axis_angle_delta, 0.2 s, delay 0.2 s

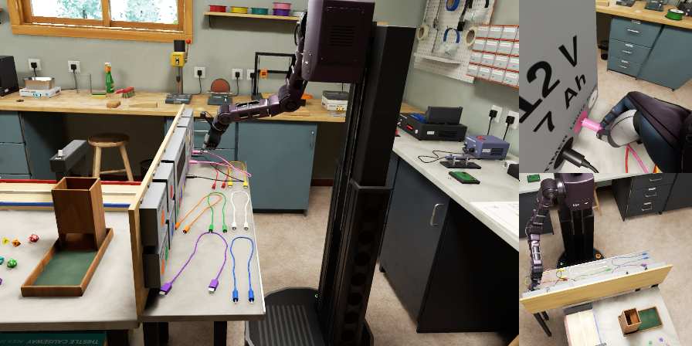R 451 -377 78, 49 30 -82, 0 -94 -34, 0, tips 10 33 104, 13 47 106, 5 38 52, -8 36 47, -18 35 43. Base. Camera 355 1162 611, -9 -92 -38, -100 8 6

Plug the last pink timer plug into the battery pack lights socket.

position: 1.6 0.5 0.3; rotation: -0.17 -0.84 0.51 0.2; thumb: 0.3 1.4 -0.5; index: 0.3 -1.7 -0.7; middle: 0.0 0.0 0.0; ring: 0.0 0.0 0.0; little: 0.1 -0.1 0.1
base: 0.0 0.0 0.0
